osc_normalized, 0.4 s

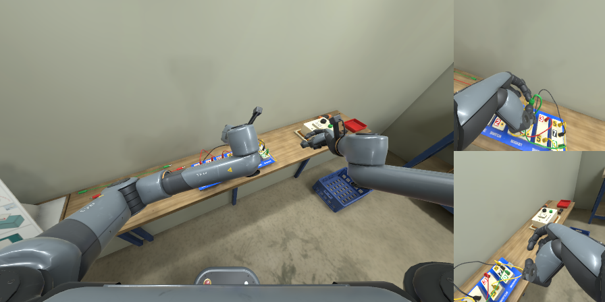R 547 -296 216, 44 57 -70, 69 -71 -15, 8, tips 17 29 107, 25 63 109, 6 44 75, -13 40 67. L 582 -60 212, 51 -50 -70, -57 -81 17, 0, tips 18 -36 108, 25 -57 109, 6 -45 63, -14 -43 56. Base. Head 0 48. Camera 129 0 623, 67 0 -74, 0 -100 0

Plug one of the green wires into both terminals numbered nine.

[-0.011, -0.018, 0.005, 0.000, 0.001, -0.015, 0.83, 0.000, 0.000, 0.000, 0.000, 0.000, 0.000, 0.000, 0.000, 0.000, 0.000, 0.000, 0.000, 0.015, 0.225, -0.002, -0.001, 0.000, 0.095, 1.00, 0.000, 0.000, 0.000, 0.000, 0.000, 0.000, 0.000, 0.000, 0.000, 0.000, 0.000, 0.000, 0.000, 0.000, -0.109, 0.000, 0.000]
